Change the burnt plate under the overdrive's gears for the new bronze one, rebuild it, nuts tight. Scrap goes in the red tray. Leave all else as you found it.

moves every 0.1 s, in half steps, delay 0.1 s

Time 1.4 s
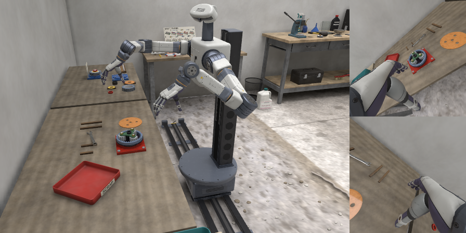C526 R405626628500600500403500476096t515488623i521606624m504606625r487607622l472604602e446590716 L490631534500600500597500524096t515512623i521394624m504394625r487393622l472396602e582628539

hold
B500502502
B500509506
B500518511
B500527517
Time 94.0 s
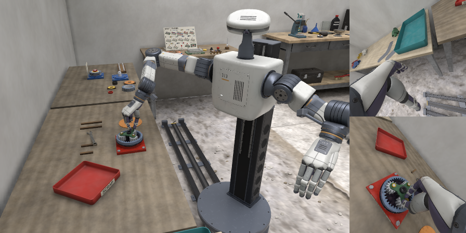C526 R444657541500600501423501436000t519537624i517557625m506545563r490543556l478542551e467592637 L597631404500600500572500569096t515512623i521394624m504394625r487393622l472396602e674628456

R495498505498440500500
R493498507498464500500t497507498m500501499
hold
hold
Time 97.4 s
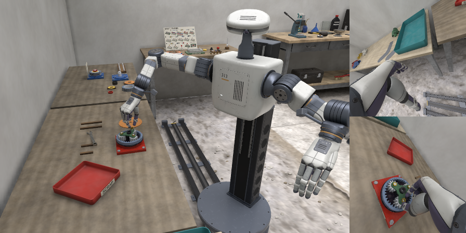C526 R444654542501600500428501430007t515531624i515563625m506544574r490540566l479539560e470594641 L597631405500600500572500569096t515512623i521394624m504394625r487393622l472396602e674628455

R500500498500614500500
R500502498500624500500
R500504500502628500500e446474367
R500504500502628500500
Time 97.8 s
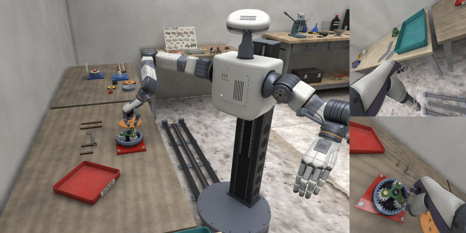C526 R444654542501600499400501498007t515531624i515563625m506544574r490540566l479539560e460590624 L597631405500600500572500569096t515512623i521394624m504394625r487393622l472396602e674628455

R500502498502628500500e471478383
R502504498502628498500e484464394
R502502500502630498500e492464405
R500500500502628498500e498464429
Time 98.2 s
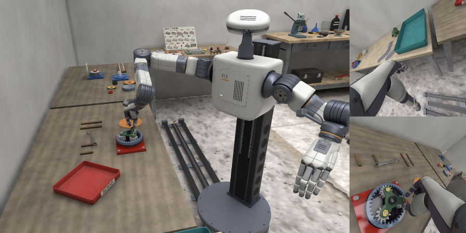C526 R444655542500600499434501575007t515531624i515563625m506544574r490540566l479539560e454585601 L597631405500600500572500569096t515512623i521394624m504394625r487393622l472396602e674628455

R500504500502630498500
R498502498500628500500e499504471
R500504500500626500500
R500504500500626500500
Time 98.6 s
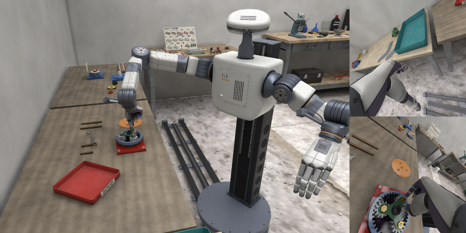C526 R444655541500600500516500599007t515531624i515563625m506544574r490540566l479539560e453582591 L597631404500600500572500569096t515512623i521394624m504394625r487393622l472396602e674628456

R500508502500626500500
R500510500498616500500e501514543
R500512500498592500500
R500508500500562500500
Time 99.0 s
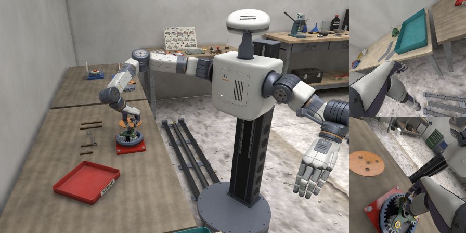C526 R444656541500600500585500553007t515531624i515563625m506544574r490540566l479539560e453586596 L597631405500600500572500569096t515512623i521394624m504394625r487393622l472396602e674628455

R500504500500530500500
hold
hold
hold
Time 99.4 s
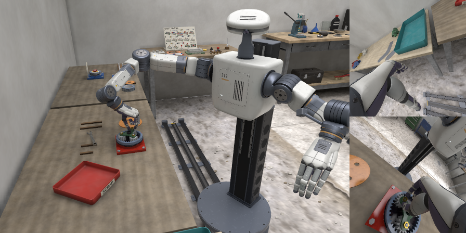C526 R444657541500600500596500527007t515531624i515563625m506544574r490540566l479539560e453587600 L597631405500600500572500569096t515512623i521394624m504394625r487393622l472396602e674628456

Rt500504500i500496500
Ri500495500
Rt500504500
R500502502t501500500i500498499
Rt501504499i501494498m500500499r500500499l500500499
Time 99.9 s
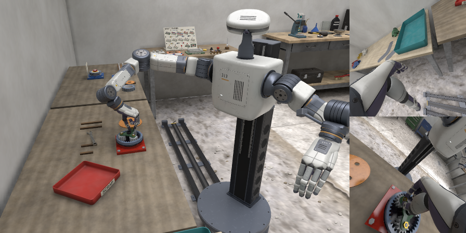C526 R444657541500600500596500528004t515533624i516560626m506543574r490540566l479539560e453587600 L597631404500600500572500569096t515512623i521394624m504394625r487393622l472396602e674628456

Rt501508498i501491497m500500497r500500497l500500497
R500500500l501500497
Rt501509497i501491497m500500497r500500497
Rt502509497i502490497m500500497r500500497l501501497
Rm500500497
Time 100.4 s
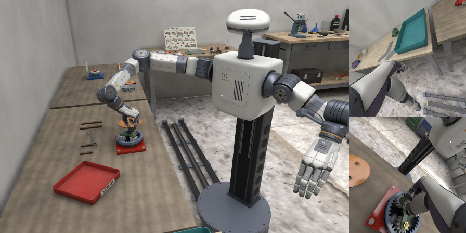C526 R444657541500600500596500528002t514535624i516559625m506544571r490540562l479539557e453587600 L597631404500600500572500569096t515512623i521394624m504394625r487393622l472396602e674628456

R500500502500498500500m500500497r500500497l500500498
R500500502500482500500m500500497r500500497l500500498
R500498502500462500500
R500498502500434500500m500500497r500501498l500501498
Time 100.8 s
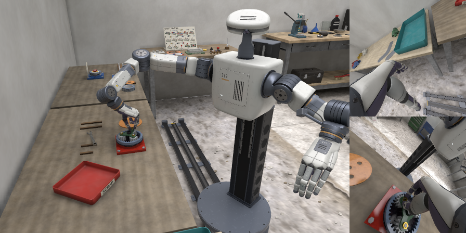C526 R444657541500600500594500535002t514535624i516559625m506544567r490540559l479539553e453587599 L597631405500600500572500569096t515512623i521394624m504394625r487393622l472396602e674628455

R502500502500412500500
R502500500500400500500t501505499i500494498m500500497l500501499
R500498500502398500500t500503499i500497499m500501499r499502500l500501500e501482470
R500498502502394500500m500500501r499501501l500500501
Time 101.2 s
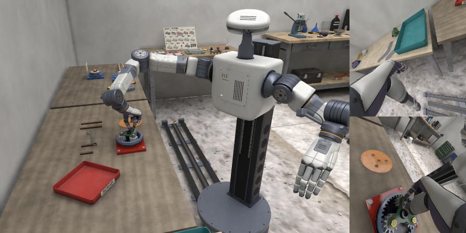C526 R444657542500600499559500581002t517534624i516558625m507544564r490541557l479541552e453586593 L597631404500600500572500569096t515512623i521394624m504394625r487393622l472396602e674628455

R500498500500394500500m500500503l500500502
R500500500500396500500t497505499i501495499r500500501
R500500500500398500500t497506498i501494498m500500501e504480515
R500500500500396500500t498507498i501493498m500500499l501500500
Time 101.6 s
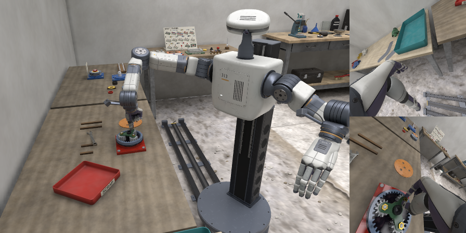C526 R444657542500600500490500600003t516534624i516559625m507544566r490542559l478541554e453582591 L597631405500600500572500569096t515512623i521394624m504394625r487393622l472396602e674628455

R500500500500396500500t499507498i501492498m500500498r500501499l501500499
R500500500500396500500t499506499i501493498r500501498l500501498
R498500500500398500500t498502500i501496499l500500499e509494564
R500500500500398500500t497504499i501494498m500500501r500499500
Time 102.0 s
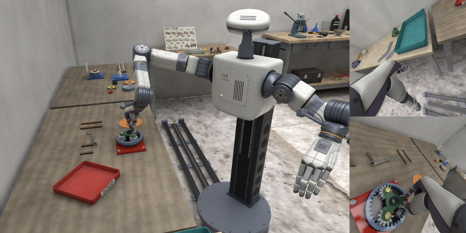C526 R443657542500600500427500569002t517535624i516559626m507544565r490543558l478541552e454580599 L597631404500600500572500569096t515512623i521394624m504394625r487393622l472396602e674628456

R502500500500398500500t497505498i501494498l501499501e518532598
R502500502500396500500t497507498i501494498r500500501e526552618
R500500502498396500500i501492497m500500499r500501499l500501500
R498500500498396500500t499507498i502490497m500501498l500501499
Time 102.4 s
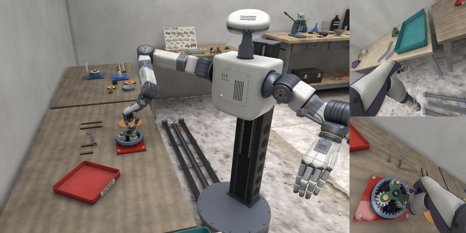C526 R444657542500600500400500505002t516535624i516559625m507544566r490542558l479540553e458584617 L597631405500600500572500569096t515512623i521394624m504394625r487393622l472396602e674628456

R500500500500396500500t498508497r500501498
R500500502500400500500m500500498l500500499
R497500504498404500500
R495500505496418499500
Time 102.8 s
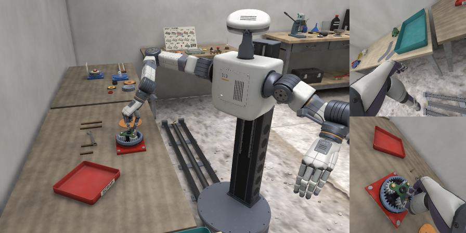C526 R444657541500600501421501439000t517536624i517558625m507545563r490543556l478541552e466591636 L597631404500600500572500569096t515512623i521394624m504394625r487393622l472396602e674628456

R495500505498434500500
R493500505498458500500
hold
R493500505t495506498
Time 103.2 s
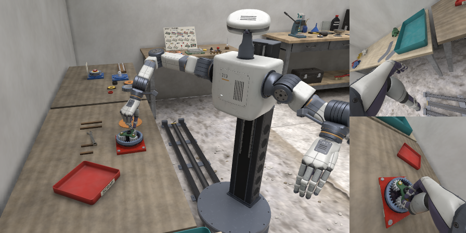C526 R444657541499600500451500413000t518537623i517556625m507545563r490543556l478541551e471594643 L597631404500600500572500569096t515512623i521394624m504394625r487393622l472396602e674628456

R493500503500502498500
R493498503
R491496503t496504499i500495498
R493494503t498502499i500498499m500500501r500500501
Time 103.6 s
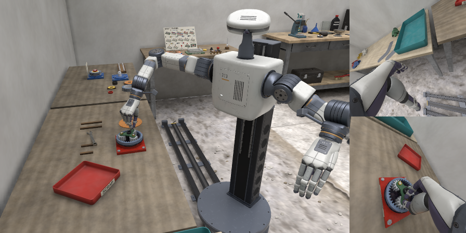C526 R444656541499600500452499412000t514539622i517553624m507545563r490543556l478541551e471594643 L597631404500600500572500569096t515512623i521394624m504394625r487393622l472396602e674628456

R495494503t502502500i500497499m500500502l501500501
R500492502i500496499m500500501
Rt502504499r499500499l501500500
R500498500i500495499m500500499l500500499
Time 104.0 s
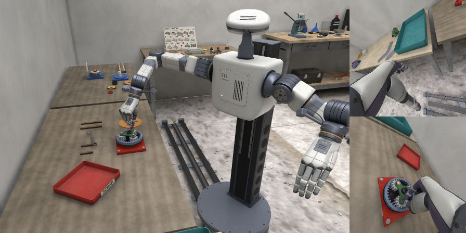C526 R444655542500600500451500413000t515540623i517552624m507545564r490543557l479541552e472594643 L597631405500600500572500569096t515512623i521394624m504394625r487393622l472396602e674628456

Rt500497501i499504501m499499510r500497509l500498507
Rt501501500i500499500m499499509r500498508l500498507
Rt501497501i500502501m500500508r500499508l501498507
Rr500500502l500500502
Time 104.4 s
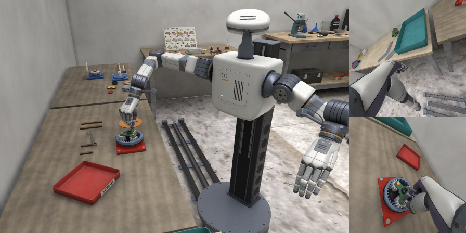C526 R443655542500600500451500413000t515539623i517553624m506543572r490540564l478539558e472594643 L597631405500600500572500569096t515512623i521394624m504394625r487393622l472396602e674628455

Rt500496501i499505501r500500501
Rt500494501i499507500m500500501
Rt500494501i499508500
hold
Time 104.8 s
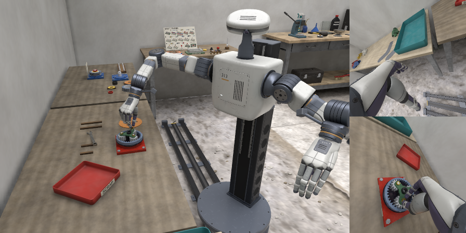C526 R443655542500600500451500413002t515534624i516559625m507544574r490540566l478539559e472594643 L597631405500600500572500569096t515512623i521394624m504394625r487393622l472396602e674628455

hold
hold
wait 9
R500496500500524500500
R500494500500550500500
